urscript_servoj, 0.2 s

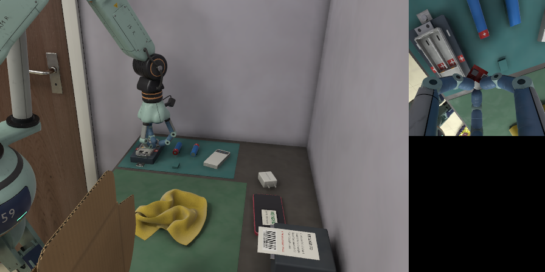R joints -55 30 112 -16 31 104, 246 384 60, 3 2 -100, 81 -58 2, 12, tips 0 -13 132, 13 7 132, -12 7 133. Torso joints 258. Base. Camera 794 -449 556, -38 82 -42, 90 43 2
servoj([-0.9654, 0.5296, 1.9622, -0.2774, 0.5466, 1.8154])
rq_move(234)
set_thumb([0.000, -0.013, 0.132])
set_index([0.013, 0.007, 0.132])
set_middle([-0.012, 0.007, 0.133])
set_torso([0.258])
set_base([0.000, 0.000, 0.0000])

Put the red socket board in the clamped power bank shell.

servoj([-1.0287, 0.5062, 2.0351, -0.3060, 0.5208, 2.2682])
rq_move(255)
set_thumb([0.000, -0.011, 0.130])
set_index([0.008, 0.004, 0.129])
set_middle([-0.007, 0.004, 0.129])
